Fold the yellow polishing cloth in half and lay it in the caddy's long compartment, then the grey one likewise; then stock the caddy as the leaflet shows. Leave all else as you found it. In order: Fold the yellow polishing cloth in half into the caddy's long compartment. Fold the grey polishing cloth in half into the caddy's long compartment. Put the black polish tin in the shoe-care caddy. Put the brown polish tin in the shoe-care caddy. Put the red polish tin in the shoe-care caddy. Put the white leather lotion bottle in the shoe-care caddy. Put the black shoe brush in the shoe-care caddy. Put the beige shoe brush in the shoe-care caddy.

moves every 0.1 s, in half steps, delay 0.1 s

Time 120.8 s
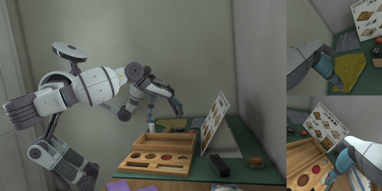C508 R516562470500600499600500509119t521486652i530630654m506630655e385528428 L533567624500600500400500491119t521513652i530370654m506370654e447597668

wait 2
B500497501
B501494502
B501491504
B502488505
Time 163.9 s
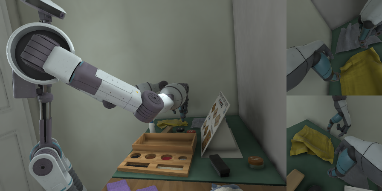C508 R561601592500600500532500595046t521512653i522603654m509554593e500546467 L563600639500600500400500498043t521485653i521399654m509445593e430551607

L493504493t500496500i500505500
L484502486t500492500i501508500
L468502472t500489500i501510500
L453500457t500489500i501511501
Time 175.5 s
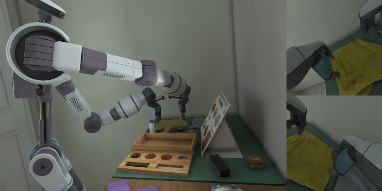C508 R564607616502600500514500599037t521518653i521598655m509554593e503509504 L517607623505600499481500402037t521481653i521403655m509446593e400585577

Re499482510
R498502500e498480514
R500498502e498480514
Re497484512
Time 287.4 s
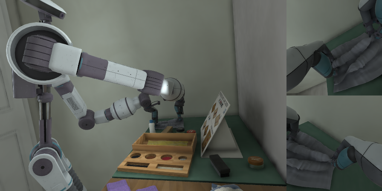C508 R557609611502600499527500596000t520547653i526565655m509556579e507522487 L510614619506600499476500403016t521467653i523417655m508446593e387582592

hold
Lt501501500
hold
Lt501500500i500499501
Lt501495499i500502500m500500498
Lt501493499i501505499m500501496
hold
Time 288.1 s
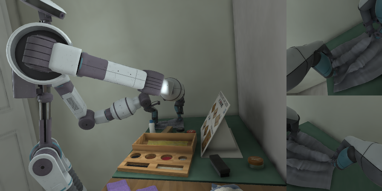C508 R557609611502600499527500596000t520547653i526565655m509556579e507522487 L510615619505600499476500403013t522464653i523417654m509446591e387582592

Lt500497500i500503500m500500496
Lt499500500i499500500m500500496
hold
L500504500500498500500i500499500m500500499
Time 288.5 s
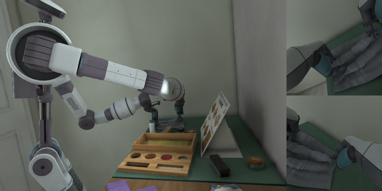C508 R557609611502600499527500596000t520547653i526565655m509556579e507522487 L510615619505600499476500403009t521462652i523420654m509446586e387582592

Lt500501501i500499501m500500501
L500506500i500498501m500500502
Lt500502501m500500503
L500506500t500501500i499499500
Lm500500503
hold
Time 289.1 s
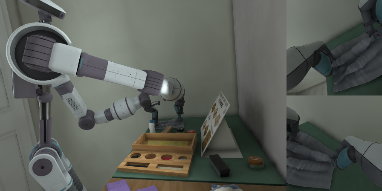C508 R557609611502600499527500596000t520547653i526565655m509556579e507522487 L510615619506600499477500403009t521462653i523420654m509446589e387582591

hold
Lt500498500i500501500
L500504500t501490498i501509498m500499499
Lt502482495i503517495m500500497
Lt503477492i504522492m500500496
Lt502481493i503516494m500500496
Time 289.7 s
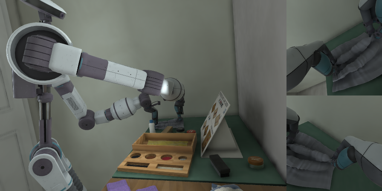C508 R557609611502600499527500596000t520547653i526565655m509556579e507522487 L510615619505600499477500403000t523451650i525431651m509446588e387582591

L500500500m500500496
Lt501486495m500500496
Li502513495m500500496
Li502513496m500500496
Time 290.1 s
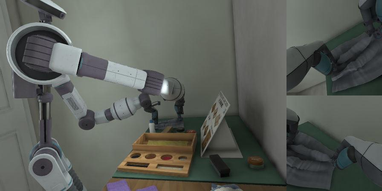C508 R557609611502600499527500596000t520547653i526565655m509556579e507521487 L510615619506600499477500403000t523450650i525431652m509446583e387582591

Lt501490497i501510497
Lt501492498i501508498m500499497
Lt501493498i501507498
Lt501493498
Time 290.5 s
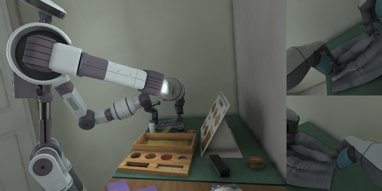C508 R557609611502600499527500596000t520547653i526565655m509556579e507521487 L510615619506600499477500403000t522450651i525431652m509445579e387582591

Lt501494498i501506498m500499499
hold
Lt500495499i500505499
R500500500 L500500500
R500498500 L500492500
R500494500 L500482500t501494498
R500488500 L502466500i501505498
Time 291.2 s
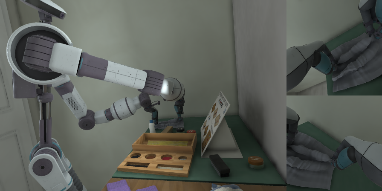C508 R557608611502600499527500596000t520547653i526565655m509556579e508521487 L510613619506600499477500403000t522450651i525432653m509444578e387582591

R498486500 L502456500
R498490498 L502464500
R500496498 L502478500t500496499
L500490500
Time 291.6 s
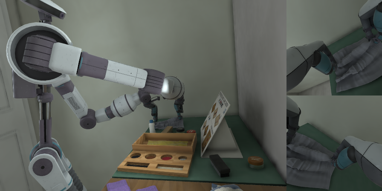C508 R557606611502600499527500596000t520547653i526565655m509556579e508520486 L511606619506600499477500403000t522448651i525433652m509444578e389581592

Lt499505503i499495503m500502515
Lt499503503i499497503
Lt500501502i500499502
Lt500497500i500505500
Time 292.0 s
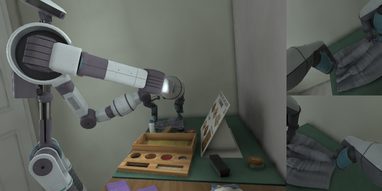C508 R557606611502600499527500596000t520547653i526565655m509556579e509520486 L511605619506600499477500403000t521452653i524429655m509446591e390581592

R500500500 L500502500t500505500i500498500
L498508502t500510500i499493500
L498512502500502500500t500513500i499489500
L496514502t500513500i498488500
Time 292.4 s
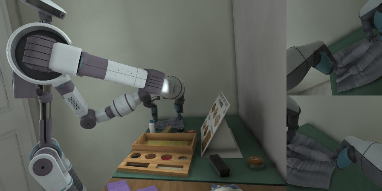C508 R557606611502600499527500596000t520547653i526565655m509556579e509520486 L511606620505600499477500403003t521459653i524425655m509446593e389581592

L496512502500502500500t500510500i499491500
hold
hold
hold
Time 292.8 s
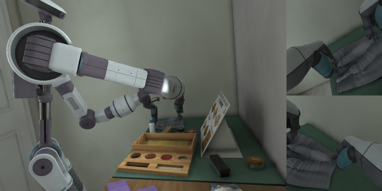C508 R557606611502600499527500596000t520547653i526565655m509556579e509520486 L510608620505600499476500403017t521468653i523416655m509446593e388581593

hold
L500514500
L500526500
L500530498
L500526500
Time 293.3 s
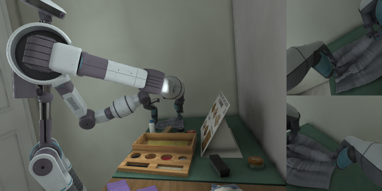C508 R557606611502600499527500596000t520547653i526565655m509556579e509520486 L510612620505600499476500403017t521468653i523416655m509446593e387582591

L500516500
hold
hold
hold
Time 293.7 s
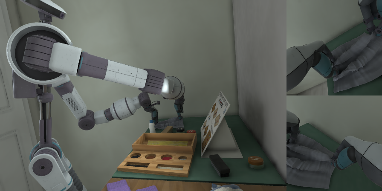C508 R557606611502600499527500596000t520547653i526565655m509556579e509520486 L510614620505600499476500403017t521468653i523416655m509446593e387582591

Li499499499
L500504500
L500506500
L500506500
Lt501501500
hold
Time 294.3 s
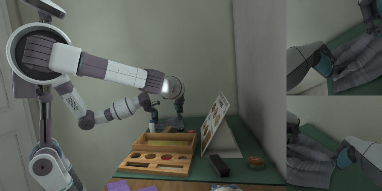C508 R557606611502600499527500596000t520547653i526565655m509556579e508520486 L510614620506600498476500403017t521468653i523415654m509446593e387582591

hold
Lt501500500i500499500
Lt501496500i501503500m500500498
Lt501493499i501505499m500501496
Li501506499
Lt501486497i501511498m500500496
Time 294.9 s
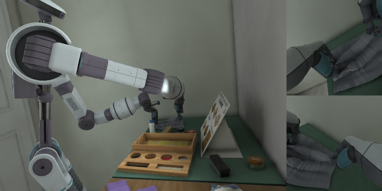C508 R557606611502600499527500596000t520547653i526565655m509556579e508520486 L510614620505600498476500403014t521467653i523418654m509446591e387582591

L502506502500500500500t502478494i502517495m500500496
Lt503477493i503519494m500500496
L500502504t502482494i502514495m500500496
Lt502488496i502511497m500500496
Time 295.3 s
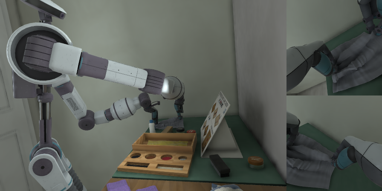C508 R557606611502600499527500596000t520547653i526565655m509556579e509520486 L510615620505600498476499403000t522451649i525432651m509446585e387582591

Lt502487496m500500496
Lt501486496i502513496m500500496
Lt501485495i502513495m500499497
Lt501488496i502511496
